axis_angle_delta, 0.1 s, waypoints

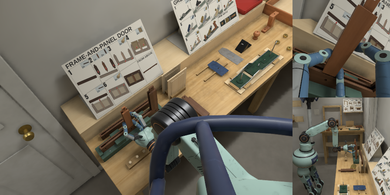R 553 255 979, 93 37 -1, 37 -93 -3, 53, tips 0 -28 147, 38 13 147, -33 15 147. Base. Camera 26 263 1890, 56 -11 -82, -32 -94 -10

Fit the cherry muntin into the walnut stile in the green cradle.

position: 0.1 0.0 0.0; rotation: 0.22 0.28 0.94 0.4; gripper: 3.7; thumb: 0.0 1.7 -0.5; index: 0.1 -0.4 0.0; middle: -0.3 -0.5 -0.1
base: 0.0 0.0 0.0
